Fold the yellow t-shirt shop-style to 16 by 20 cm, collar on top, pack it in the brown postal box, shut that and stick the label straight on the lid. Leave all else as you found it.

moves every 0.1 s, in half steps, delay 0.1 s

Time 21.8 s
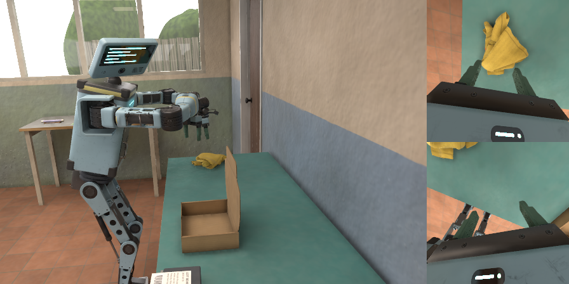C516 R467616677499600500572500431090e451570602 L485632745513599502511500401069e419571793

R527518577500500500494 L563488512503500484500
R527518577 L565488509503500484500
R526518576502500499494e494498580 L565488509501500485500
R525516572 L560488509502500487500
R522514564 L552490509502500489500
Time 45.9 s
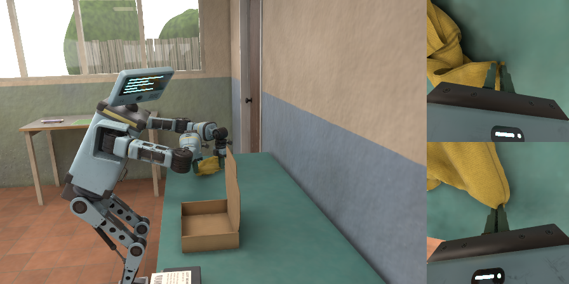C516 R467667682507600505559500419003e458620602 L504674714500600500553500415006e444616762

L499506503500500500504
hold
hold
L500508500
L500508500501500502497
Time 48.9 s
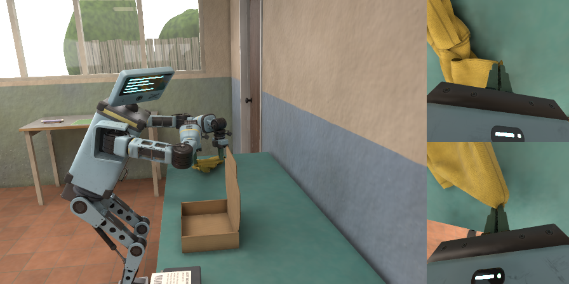C516 R466650680502600508555505416003e459614601 L505657710504600497551495414003e444609763

R492434496506506504500e504440488 L498430484496506495500
R490434497506506506500e502450489 L500430483495506493500
R490434497506508506500 L500430483494506494500
R492434496506508504500e499456490 L499428485494508494500
R492432496508506504500e496444489 L499428485494508494500
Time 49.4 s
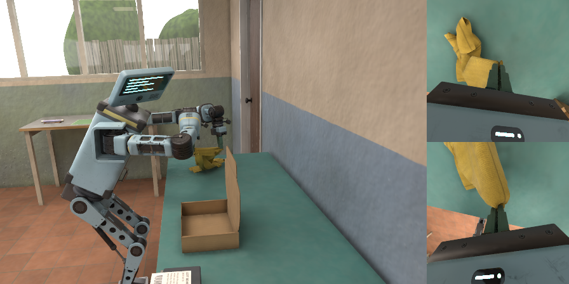C516 R464632679498599513549512414003e460602599 L504637706510599491546488412003e445600763

R490434497508506506500e495456487 L498430484494506494500
R491434499506508506500e497466497 L498430484495506493500
R493434498506508504500e497472497 L501430485494508494500
R493434498508506504500e496470495 L501430485494508494500
R492436496506506504500e496470495 L498432484494508494500
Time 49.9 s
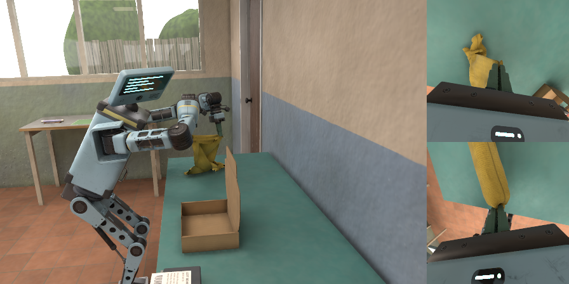C516 R461612678495598521542521412003e459589596 L504616701516598484538479410003e445589761

R490434497506506504500e489452493 L498430484494508494500e498478494
R491432499508506504500e486444490 L499426485493506492500e499462485
R491436499506508506500e490462495 L499434485495506493500
R493432498508508506500e492468501 L500426483495508493500
R492436496508506504500e492472503 L500432483494508494500
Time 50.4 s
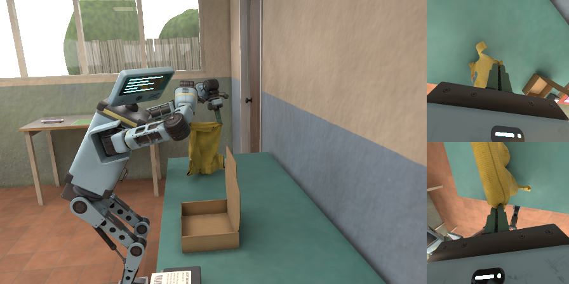C516 R459593678492596527535528411003e456577595 L504596697520595478530472409003e444579756

R492434496506506504500e491468503 L498430484494506494500
R491432499506506504500 L499428485494506494500
R491434499508506504500e485460499 L499430485494508494500
R493440498508506504500e478452493 L499436485494508494500
R494446496506506504500 L499442485495506493500
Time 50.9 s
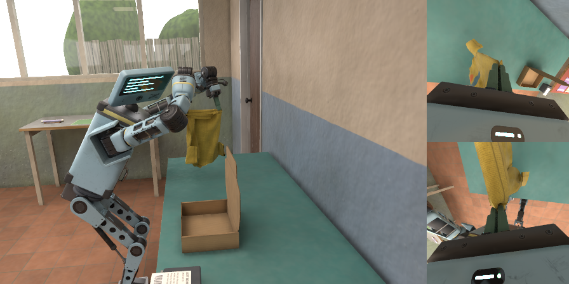C516 R457577677491594533530534411003e454569596 L504578693523593471523466409003e442571751

R495458498504506505500 L499454490496504495500
R496472499503504503500 L500468494497502497500
R498486501 L501484497
L502496499499502498500
hold
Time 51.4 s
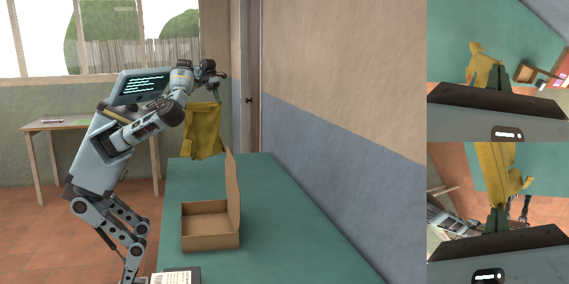C516 R456569677489593536526537411003e451563596 L504569691526591468519463409003e440564746

L500502500500500500500
hold
hold
L500500500
hold
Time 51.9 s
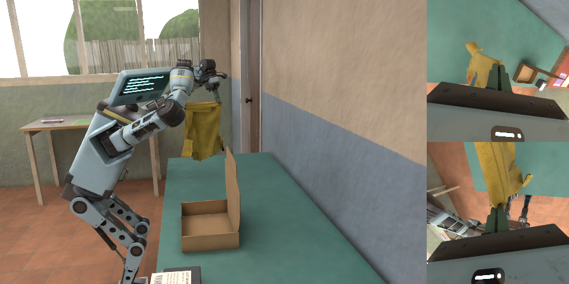C516 R456569677489593536526537411003e451563596 L504570691526591468519463409003e440564746

hold
hold
hold
hold
hold
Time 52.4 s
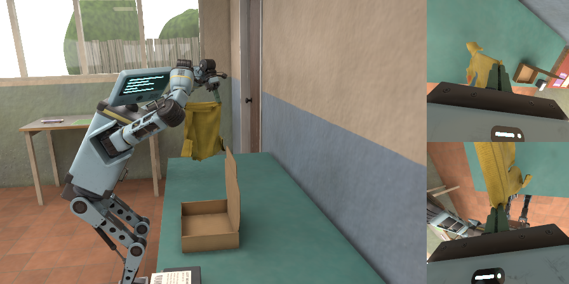C516 R456569677489593536526537411003e451563596 L504570691526591468519463409003e440564746

hold
hold
hold
hold
hold
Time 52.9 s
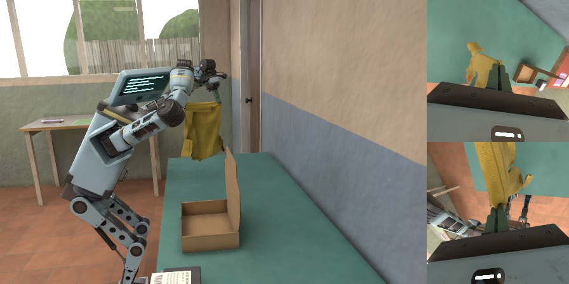C516 R456569677489593536526537411003e451563596 L504569691526591468519463409003e440564746

hold
hold
hold
hold
hold
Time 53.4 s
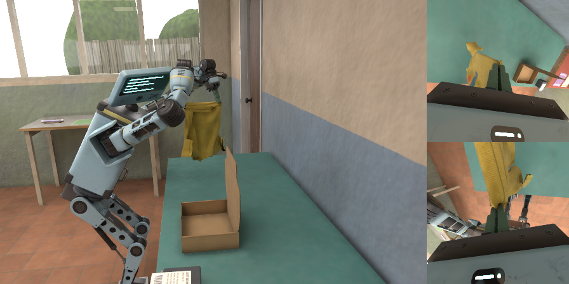C516 R456569677490593536526537411003e451563596 L504569691526591468519463409003e440564746

hold
hold
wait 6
R506498500501498496500 L504498505499496498500
R515498501502494489500 L511496513499492496500
R523496500502490482500 L516496522496486495500
